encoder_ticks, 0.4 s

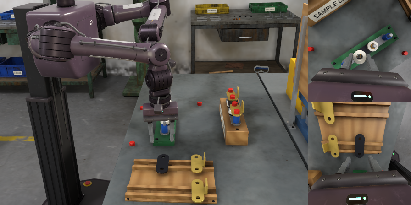R joints 111 52 -120 93 -75 11 23, 515 -317 108, 2 -1 -100, -96 -28 -1, 55. L joints 98 22 -102 111 -69 -14 -31, 455 -5 102, 30 -16 -94, -47 -88 0, 41. Torso joints 714. Base. Camera 769 -1267 684, -25 87 -41, 96 26 -4
3312,2635,679,3102,1191,2174,2308,55,3158,2303,886,3316,1264,1885,1699,41,714,0,0,2048

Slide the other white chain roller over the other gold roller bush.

3245,2637,672,3044,1237,2159,2330,55,3159,2304,886,3316,1264,1885,1699,1,714,0,0,2048
